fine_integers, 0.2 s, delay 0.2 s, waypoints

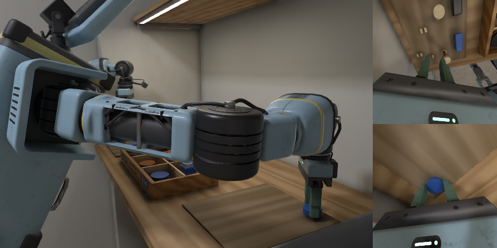R 510 -528 32, -1 0 -100, 75 66 -1, 40. L 491 353 154, 0 0 -100, -64 -77 0, 24. Base. Camera -85 -843 358, 59 78 -19, 79 -61 -4
50971,-52789,3159,-12900,-28589,93,3999,49105,35329,15432,-29549,10609,74,2420,0,0,0

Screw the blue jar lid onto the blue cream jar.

50177,-48300,6735,-10092,-29688,61,3513,49087,35343,15436,-29508,10658,52,2420,-3,-5,0
